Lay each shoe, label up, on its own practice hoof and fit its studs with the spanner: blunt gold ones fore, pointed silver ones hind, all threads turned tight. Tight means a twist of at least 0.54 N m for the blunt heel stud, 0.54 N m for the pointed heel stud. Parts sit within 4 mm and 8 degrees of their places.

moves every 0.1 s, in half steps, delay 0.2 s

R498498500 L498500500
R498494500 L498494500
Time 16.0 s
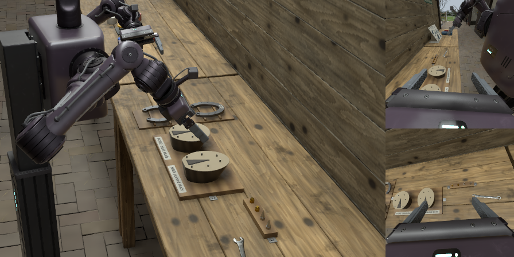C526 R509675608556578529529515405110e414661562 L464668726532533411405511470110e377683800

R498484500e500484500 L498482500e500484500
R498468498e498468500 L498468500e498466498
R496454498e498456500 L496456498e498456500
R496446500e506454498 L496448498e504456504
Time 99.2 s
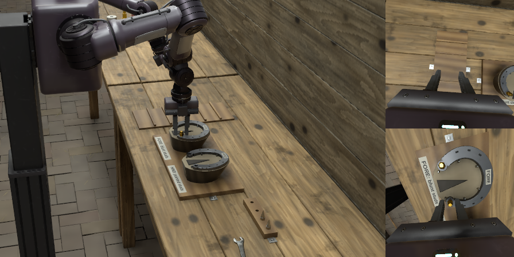C526 R495731705500600500597500523026e499610649 L490712785541591510525499403044e395628805

R500498498500394500500e498500504
R498498498500400500500
R498500496500438500500
hold
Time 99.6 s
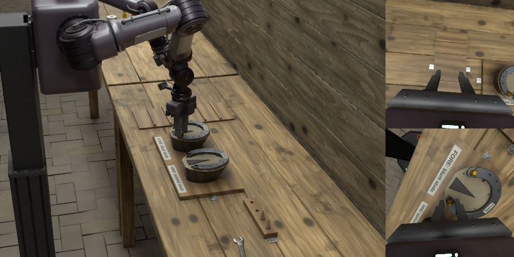C526 R495731705500600500551500586026e499610649 L490712785541591510525499403044e395628805

R498498498500498500500
R500498498
R500498496500500500474
hold
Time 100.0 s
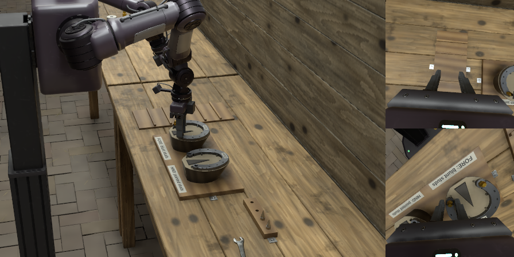C526 R495731704500600500525500597026e497608651 L490713785541591510525499403044e395628805

hold
hold
hold
hold
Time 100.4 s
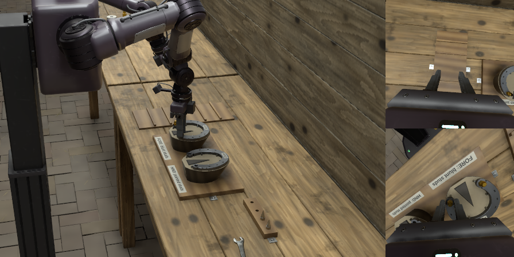C526 R495731704500600500525500597022e497608651 L490713785541591510525499403044e395628805

R498500498500508500500
R498500498500546500500
R498500498500584500500
R498500498502602500500
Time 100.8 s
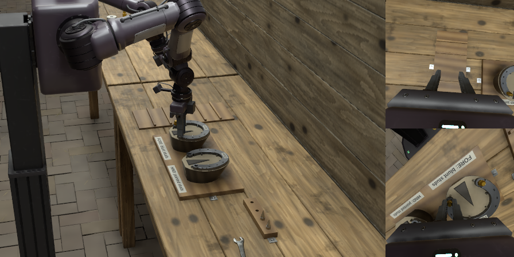C526 R495731705500600500532500595012e497608651 L490712785541591510525499403044e395628805

R498500498502606500500
R498500496500606500500
R498500496500606500500
R498500496500606500500
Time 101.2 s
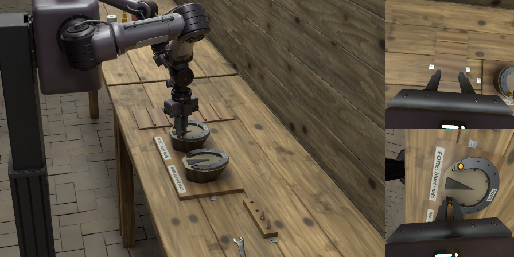C526 R495731705500600500589500546012e501615646 L490713785541591510525499403044e395628805

R496500496500604500500
R496500496500604500500
R496500496500606500500
R496500496500606500500
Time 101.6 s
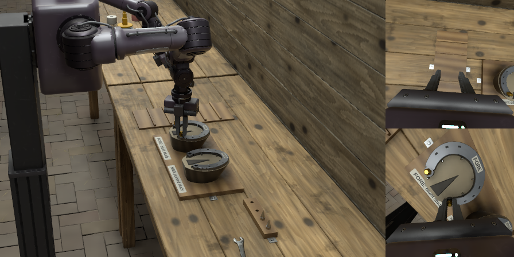C526 R495731705500600500595500468012e503623641 L490713785541591510525499403044e395628805

R496500496500604500500
R496500496502604500500e500530494
R496500496502606500500
R496500496500606500500
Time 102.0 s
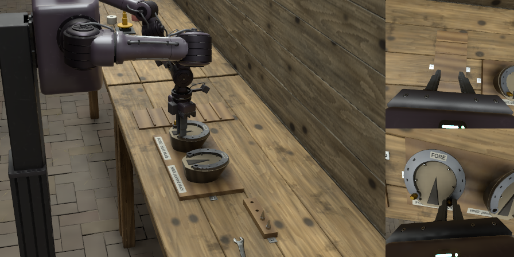C526 R495731705500600500542500409012e504631638 L490713785541591510525499403044e395628805

R496500498500606502500e498510502
R496500498500604502500
R496500498500604500500e498502506
R496500498500606500500e498500506
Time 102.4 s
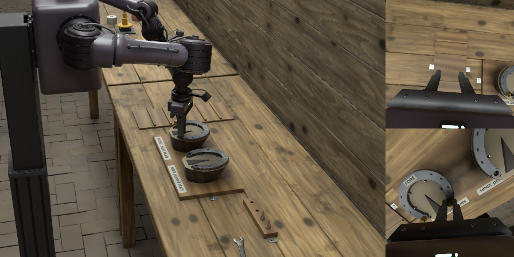C526 R495731704500600500463500407012e503635636 L490712785541591510525499403044e395628805

R496500498500606500500e500494502
R496500498502604500500e500500502
R496500498500604500500e498500506
R496500498500606500500e498502504
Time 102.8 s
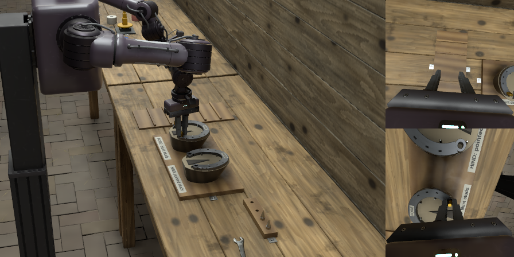C526 R495731704500600500408500462012e503635636 L490713785541591510525499403044e395628805

R496500498502606500500e500500500
R496500500502606500500
R498500498500598500500e498504504
R498500498502560502500
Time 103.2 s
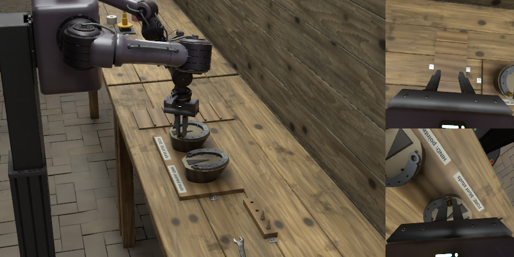C526 R495732704500600500408500540012e503635636 L490713785541591510525499403044e395628805

R498500498502522500500e500492506
R498500498500504500500
hold
hold
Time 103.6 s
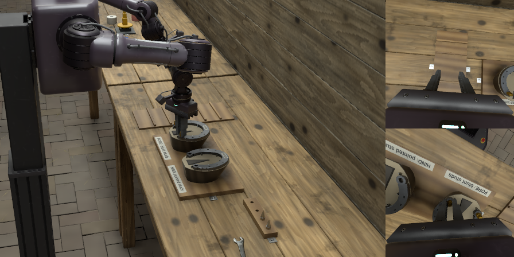C526 R495732704500600500430500571012e503635636 L490713785541591510525499403044e395627805

R498500498500498500514
hold
hold
hold
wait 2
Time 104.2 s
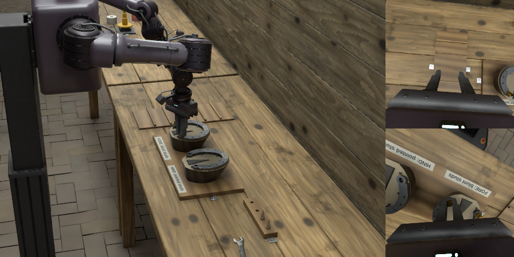C526 R495732704500600500429500571013e503634637 L490712785541591510525499403044e395628805

R500498498502492500500
R500498498502456500500
R500498498500416500500
R498498498500398500500
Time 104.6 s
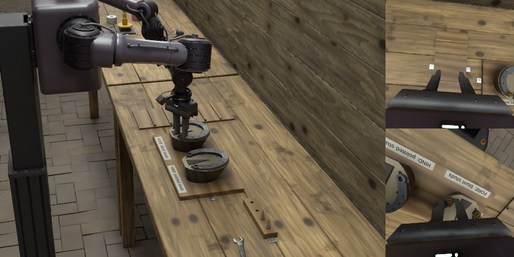C526 R495732705500600500424500565026e503634636 L490713785541591510525499403044e395628805

R498498498500394500500e497466520
R498498496500394500500 Le506502500
R498498498500396500500
R498498496500396500500e495468518
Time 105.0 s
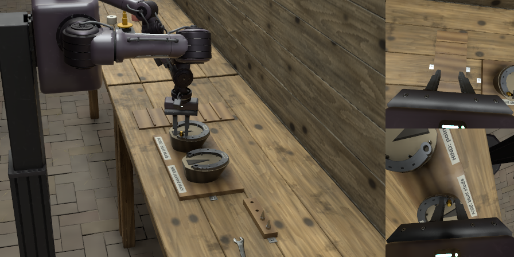C526 R495731705500600500400500494026e503629639 L490712785541590510525499403044e395627805

R500496498502394500500
R498500496502394500500e491464521
R498500496500396500500
R500498498500396498500
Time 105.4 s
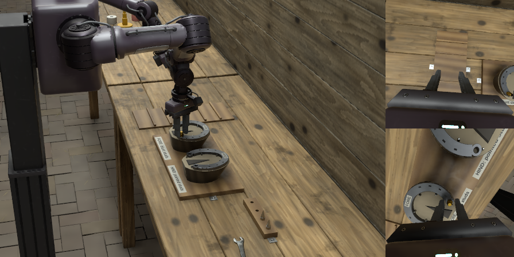C526 R495732705499600500435500424026e503621642 L490712785541591510525499403044e395628805

R498498498500394500500
R498498498500394500500e484464527
R498498498502396500500e488474521
R498498498500396500500e496492506
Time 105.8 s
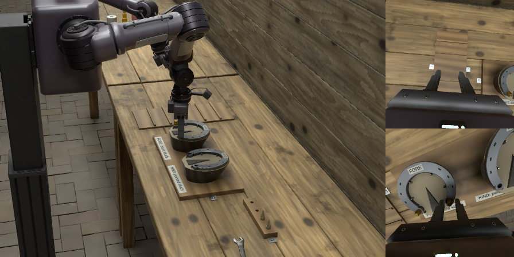C526 R495732705500600500510500400026e500614647 L490712785541591510525499403044e395628805

R500498498500394500500e498502504
R500498498500394500500e502504498
R500498496500394500500e502508500
R498500496500394500500
